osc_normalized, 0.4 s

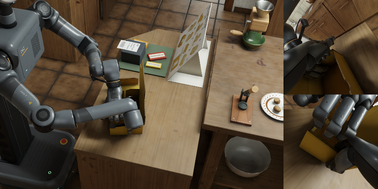R 634 -140 827, 4 0 -100, -22 97 -1, 5, tips 17 37 123, 24 58 124, 6 59 123, -14 60 121. L 550 -106 883, 11 5 -99, -31 95 2, 0, tips 66 -95 80, 27 -81 105, 6 -85 111, -16 -79 106. Base. Camera 861 -1196 2179, -12 69 -72, 98 21 4

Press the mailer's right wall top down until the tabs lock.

[-0.006, 0.002, 0.003, 0.000, 0.000, 0.000, 0.77, -0.004, -0.067, 0.015, 0.001, 0.044, 0.009, 0.000, 0.036, 0.009, 0.000, 0.030, 0.001, -0.003, 0.004, 0.003, 0.000, 0.000, 0.000, 1.00, 0.000, 0.000, 0.000, 0.000, 0.000, 0.000, 0.000, 0.000, 0.000, 0.000, 0.000, 0.000, 0.000, 0.000, 0.000]
